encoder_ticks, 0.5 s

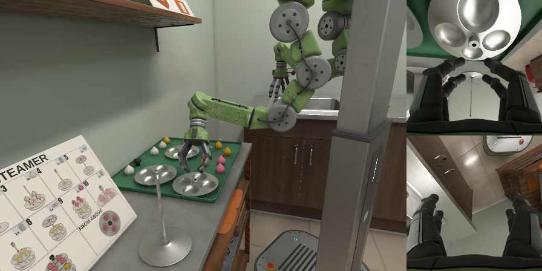R joints 24 -33 93 58 106 164 -8, 410 -342 211, 0 0 -100, 0 100 0, 126, tips 18 -74 147, 18 74 147, -18 74 147, -18 -74 147. L joints 28 -28 46 85 93 132 129, 271 467 85, -34 50 -80, -82 -57 0, 34, tips 18 25 147, 18 -25 146, -18 -25 146, -18 25 146. Torso joints 760. Base. Camera -345 974 490, 70 -63 -33, -69 -73 -5
2318,1676,3104,2706,3254,3910,1960,126,18,-74,147,18,74,147,-18,74,147,-18,-74,147,2365,1725,2577,3021,3108,3554,3510,34,18,25,147,18,-25,146,-18,-25,146,-18,25,146,760,0,0,2048

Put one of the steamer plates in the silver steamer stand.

2319,1675,3105,2707,3255,3910,1960,126,18,-74,147,18,74,147,-18,74,147,-18,-74,147,2361,1730,2561,3020,3121,3541,3529,34,18,25,147,18,-25,146,-18,-25,146,-18,25,146,760,0,0,2048
